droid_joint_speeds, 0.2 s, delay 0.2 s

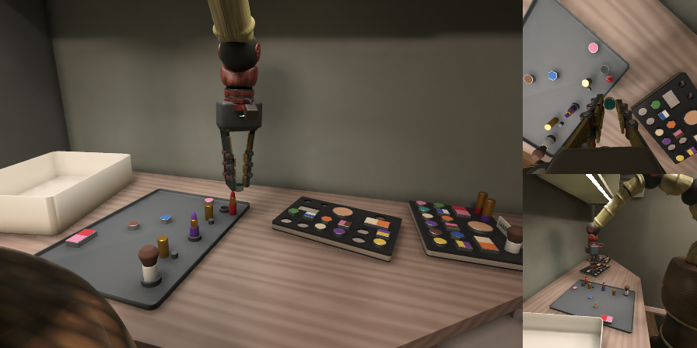R joints -9 40 22 76 1 41 -37, 698 107 114, 0 1 -100, 71 -71 0, 24. Torso joints 365. Base. Camera 80 -189 350, 89 34 -31, 37 -93 2

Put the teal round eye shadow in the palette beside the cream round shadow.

[0.35, 0.14, 0.02, -0.11, -0.03, -0.07, -0.11, 0.88, 0.000, 0.000, 0.000, 0.00]
